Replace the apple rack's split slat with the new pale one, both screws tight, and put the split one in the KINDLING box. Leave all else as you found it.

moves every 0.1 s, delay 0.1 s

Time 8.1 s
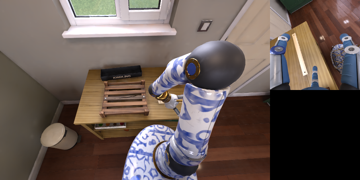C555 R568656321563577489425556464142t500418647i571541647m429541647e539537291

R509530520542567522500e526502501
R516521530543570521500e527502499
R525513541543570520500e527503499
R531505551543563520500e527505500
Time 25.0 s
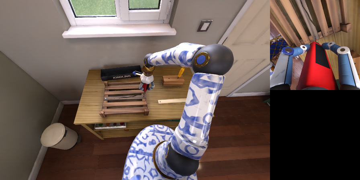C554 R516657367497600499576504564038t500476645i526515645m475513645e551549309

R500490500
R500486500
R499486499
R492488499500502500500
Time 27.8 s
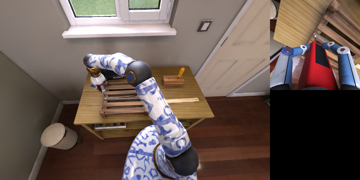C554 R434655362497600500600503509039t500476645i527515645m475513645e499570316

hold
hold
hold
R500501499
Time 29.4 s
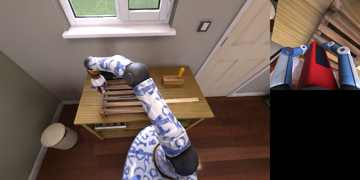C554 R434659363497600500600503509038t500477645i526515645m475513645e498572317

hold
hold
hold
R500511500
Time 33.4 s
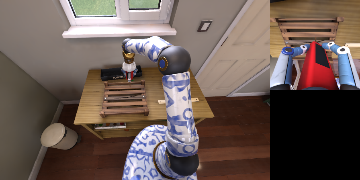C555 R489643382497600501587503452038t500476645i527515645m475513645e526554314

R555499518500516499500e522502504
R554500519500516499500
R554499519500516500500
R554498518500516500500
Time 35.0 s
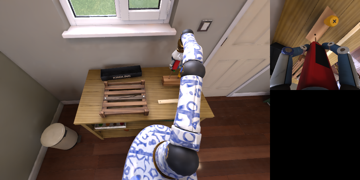C555 R575646411499600502517502402038t500476645i527515645m475513645e558581330

R499501500
hold
hold
R501503502501500500500
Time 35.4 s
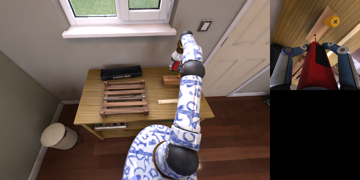C555 R575647412500600502518502402038t500476645i527515645m475513645e558581331

R503508504
R502510503
R501511500
R500514499
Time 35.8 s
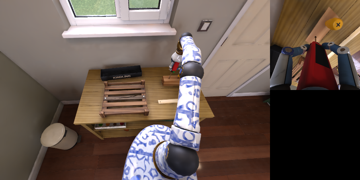C555 R576651413500600503517503402038t500476645i527515645m475513645e559584331

R500518500
R499524500e505505501
R499527499e505506501
R501522499
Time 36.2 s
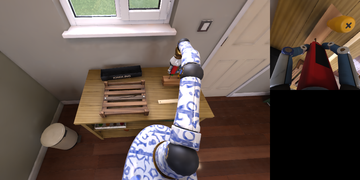C555 R576662413500600503517503402038t500476645i527515645m475513645e560587332

R500515500
R500507500
hold
R500498499
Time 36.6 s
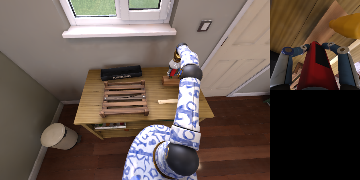C555 R576667413500600503517503402038t500476645i526515645m475513645e560588333

hold
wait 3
R500498499
hold
R500498499
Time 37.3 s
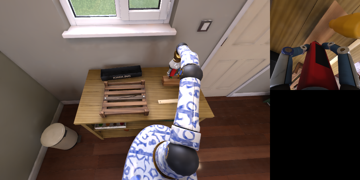C555 R576667413500600503517503402038t500476645i527515645m475513645e560588332

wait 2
R500499499500499500500t500516493i478488491m521488490
R500499499500498500500t500499500i499500500m501500500
Ri501500500m499500500
R500498500500500500500t500499500i501501500m499501500
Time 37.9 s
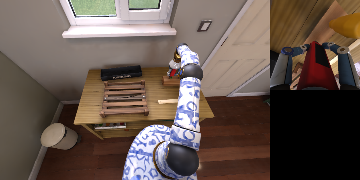C555 R576667413500600504519504402042t500474646i528515646m474514646e560588332

R500499500500501500500t500499499i501501499
R500498499t500498499i501501499m499501499
R500492499t500490500i506504500m494504500
R500484500500501500500i506505500m494505500
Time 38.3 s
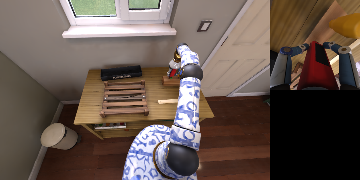C555 R576666413500600504518504402046t500472645i530516646m472515646e560587332

R500473500t500493501i504503501m496503501
R499462500t500497501i500501501
R498452499501499500500i498499501
R493449496500496500500i498499500
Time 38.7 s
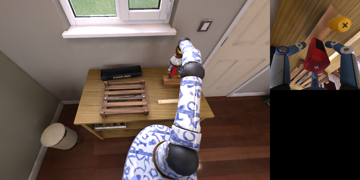C555 R576652413500600504518504402060t500463646i534520647m467519647e559581330

R480462489499488500500
R465480483498480499500
R455493478497475499500
R451502476497473500500
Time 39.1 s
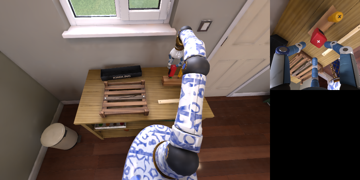C554 R565638407500600503539503408059t500463647i533519647m467518647e553567324

R450512476498472500500
R452519476498471500500e490482487
R452523476499471500500e492487490
R453524476500471500500
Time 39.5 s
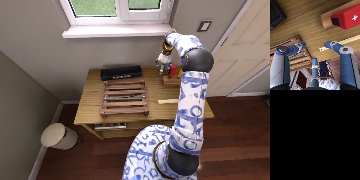C554 R546643397500600500571500430059t500463647i533519647m467518647e549559319

R453523477500472501500
R453523477499472501500
R453524477499471500500
R453524476500471500500
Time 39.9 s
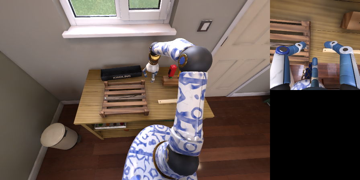C555 R522655386500600500596500473059t500463647i533519647m467518647e541556317

R453523476500472501500
R453523477500472501500
R454524477500472501500e486509508
R454524477500472500500e485511509
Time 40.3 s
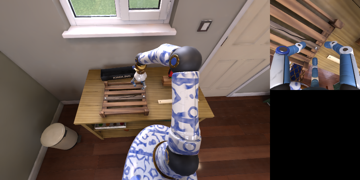C554 R501666375500600500599500517059t500463647i533519647m467518647e534558319

R458521479500474500500
R462520481500478501500
R468522483500486501500
R473523486500493501500
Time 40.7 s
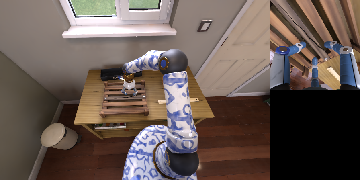C554 R483676366500600500586500551059t500463647i533519647m467518647e526563322

R480519490
R488512494
R495505497500500500500
hold
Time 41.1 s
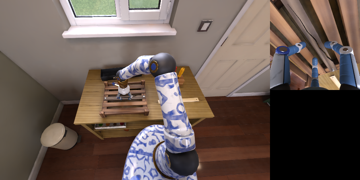C555 R475684362500600500584500555059t500463647i533519647m467518647e521567323

R500500500
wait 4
R500500501
hold
hold
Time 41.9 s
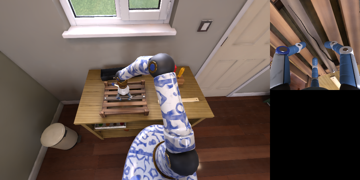C554 R475684362500600500584500555059t500463647i533519647m467518647e521567323

hold
R501506500
R501512501500501500500
R500512501
R500511500
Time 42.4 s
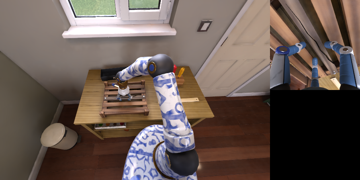C554 R475687362500600500584500554059t500463647i533519647m467518647e520569324

R500510499
R500509500
R500505500
hold
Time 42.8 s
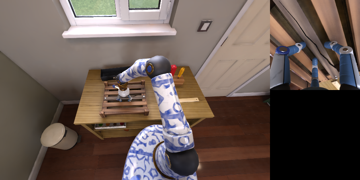C554 R475691363500600500584500554058t500463647i531518646m467518647e519571326

hold
Rt500505500i497498501m505497500
Rt500511500i492495501m510494500
Rt500503500i497498500m504498499
Rt500504498i493496497m507496497
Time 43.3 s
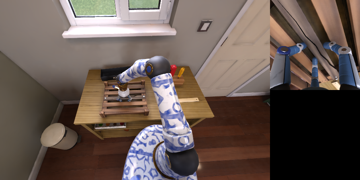C555 R475692362500600500584500554048t500468647i528517647m472515647e519571326

Rt500507497i489493495m510495496
hold
hold
Rm507498498
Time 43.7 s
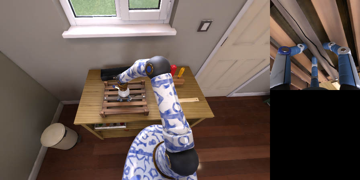C555 R475692362500600500584500554044t500469646i528516646m476512645e519571326

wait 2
R500496500
R500492500
R501490501
R500489504
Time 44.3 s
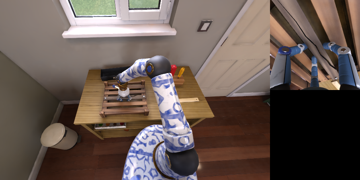C554 R475690363500600500584500554044t500469646i528516646m475512645e519570325

R499489510
R499490517
R499494523500499500500e505511508
R499498525
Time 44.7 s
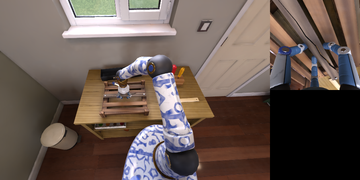C554 R475685368500600500584500554044t500470646i528516646m475512645e521572326

R499502523500499500500
R499503518
R500504512
R500506507
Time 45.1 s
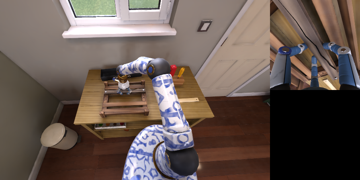C555 R474686377500600499583500555044t500470646i528516646m475512645e521578330

R500505503
R500504500
hold
hold
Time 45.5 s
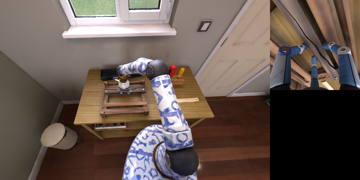C555 R474688379500600500583500555044t500470646i528516646m475512645e520580330

R500500500
hold
Rt500504499i492495498m505500499
Rt500501500i497498500m502500500
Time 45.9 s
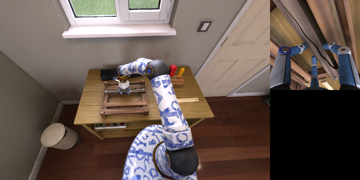C554 R474688379500600500583500555044t500470646i528516646m475512645e520580330

Rt500499500i501500500m499500500
Rt500498500i501500500m499501500
Rt500498500i501501499m498501500
Rt500497500i501501499m497502500
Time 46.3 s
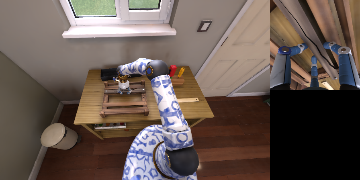C554 R474688379500600500583500555046t500469646i530517647m475512645e520580330

Rt500497500
hold
R500499500t500498500m498501500
R500494500t500499500
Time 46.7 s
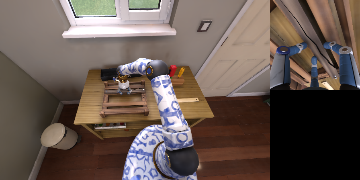C554 R474688379500600500583500555051t500466646i531518646m472513645e520579330

R501487500m497503500
R505479499t500500501m498503501
R510476499i500500501m498503501
R511481499t500499501m499502501
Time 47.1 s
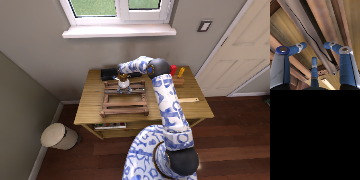C555 R476681378500600500583500555054t500465646i531518646m470516646e523574328

R510489498
R506495499
Rm500501500
hold
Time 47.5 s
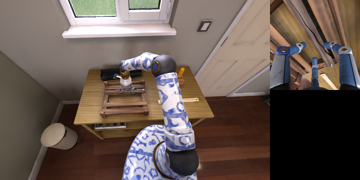C554 R479677378500600500583500555055t500464647i531518647m469517646e524571327

hold
Rt500497501i502501501m498501501
Rt500486503i512506503m488507503
Rt500473504i526514503m474515504
Rt500461499i534519499m466520500
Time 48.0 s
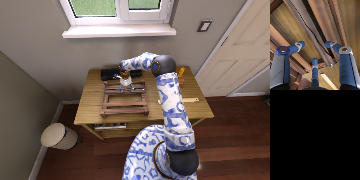C554 R479677378500600500583500555082t500450650i542524650m458524650e524571327

Ri529517497m471517497
Rt500481496i517510496
Rt500491498
Rm498501499
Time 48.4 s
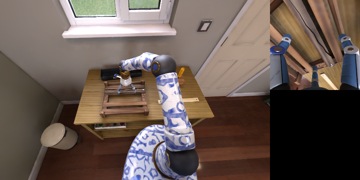C554 R479677378500600500583500555142t500419647i570540647m430541647e524571327

Rt500499500
R501499500t500501500
R504499499500499500500t500507500i495497500m504497500
R510500499500497500500t500512500i490494500m509494500
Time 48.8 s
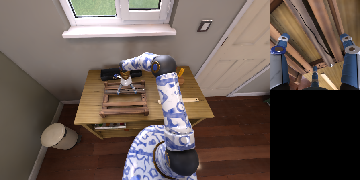C555 R480677378500600500583500555142t500418647i570541647m430541647e525571327

R520500498500494500500t500511500i490494500m510494500
R531499497500492500500t500509499i491495499m509495499e525491497
R542499495500489500500t500506500i491495500m509495500
R552500494500487500500t500505500i490494500m509495500
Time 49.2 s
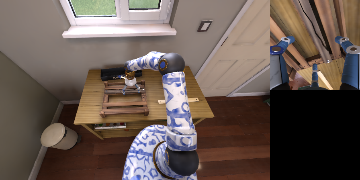C554 R493677376500600500575500566116t500433647i556533647m443533647e535567325

R557499494500485500500t500506500i489494500m510495500
R558499494500485500500t500507500i490494500m510495500
R558500493499485500500t500508500i490494500m510495500e540494490
R558500493499485499500t500508500i490494498m510494500e540496489
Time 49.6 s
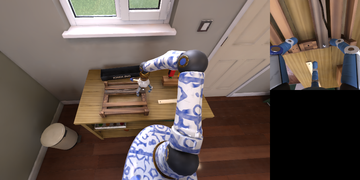C554 R519677374500600500558500581093t500441647i544525647m454527647e552562321

R559500494500485499500t500508500i490494495m510494497
R558500494500485500500t500508500i490494491m510494492
R558501493500485500500t500509500i495497494m505497495
R558503493500484500500t500510497i497499496m504498494
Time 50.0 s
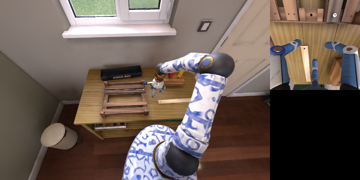C554 R545677371499600501537500593067t500451647i532518639m467520641e568561314

R557506494500484499500t500512492m502499496e535508486
R557511494500485499500t500506497i497499499m503498499
R556514494499485500500t500503502i494496497m506496497
R555517494500485499500t500501498i500500499m500500499
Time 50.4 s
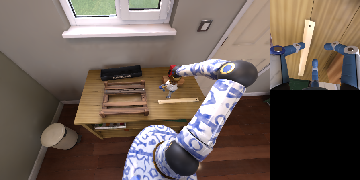C554 R570682368499600500514500599056t500461643i529517637m470517638e584565308

R550517494500486499500t500503497i500499500m500500499
R541515495500488500500t500505496i498499500m503498499
R532511497500491499500t500501497i502501501m498501501e519514492
R521508497500494499500e513511495
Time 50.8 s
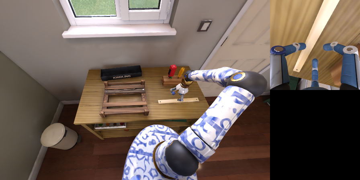C554 R589688366500600500495500600050t500465639i528516637m472516637e594573305

R512505498t500499498m497502501e506505497
hold
hold
hold
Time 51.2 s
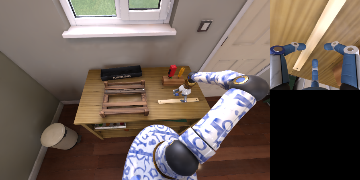C554 R592690366500600500493500600055t500464637i531518638m469518638e596575304

R500503499
R500508499
R499513498
R499516498501501500500
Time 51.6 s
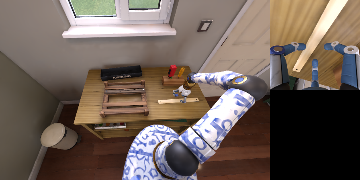C554 R593692365500600500493500600055t500464637i531518638m469518638e596575305

R499514499
R500510499500500500500
R500506500
R500504500
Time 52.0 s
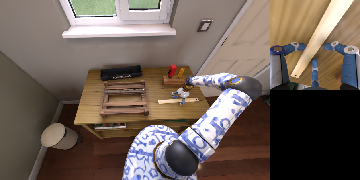C555 R592698365500600500494500600055t500464637i531518638m469518638e596579307

R500504500
R500503500
hold
hold
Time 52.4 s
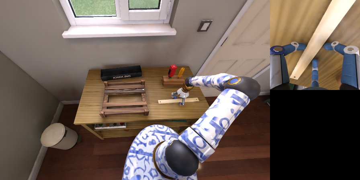C555 R592699365500600500494500600055t500464637i531518638m469518638e596580307

R500504500t500502498i498499497m502499497
R500507500t500506495i493496495m507496495
R500505500i492495496m509495496
R500503500t500502500i497498498m503498498
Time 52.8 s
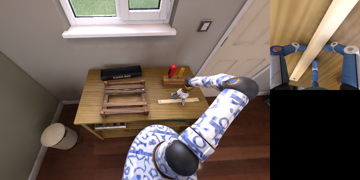C554 R592701365500600500494500600048t500467634i527516634m472516635e596581308

Rt500497503i503501501m502498499
Rm504497499
Rt500501501i495497497m504496497
Rt500504500i491494495m507495496
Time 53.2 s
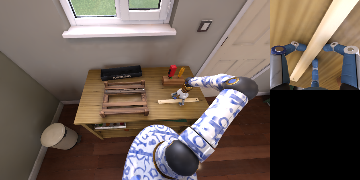C554 R592701365500600500494500600047t500466635i527516634m476515634e596581308

Rt500506499i489493494m508494495
Ri492495496
Ri495496498m505495497
R500497500i498496499m503495498
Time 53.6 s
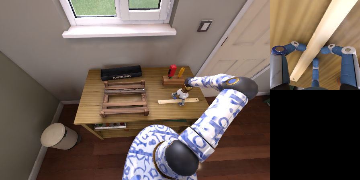C554 R592701365500600500494500600039t500466635i519514631m480514631e596581308

R500490500
R500483500
R499479500t500508498i499495499m501495499
R495471500
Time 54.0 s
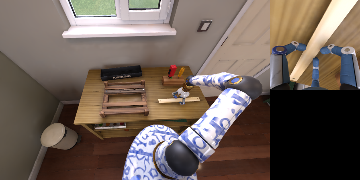C554 R592695365500600500494500600038t500466636i519513631m481514631e596576306

R488465499e494477489
R472475497e489480496
R457490496t500507497i500494498m500494498e482485506
R450498497
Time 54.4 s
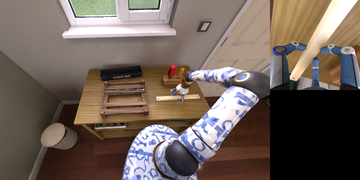C554 R580685364500600500494500600038t500466636i519513631m481514631e590567304

R449499496
R449499495
R449500495i501495499m499495499
R449500495e477496512
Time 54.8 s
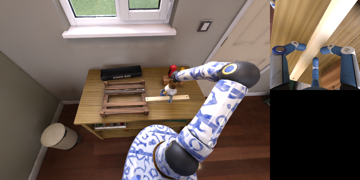C554 R560685362501600500494500600038t500465636i519513631m481513631e581563309

R449499496
R450500495
R450500495
R449500495
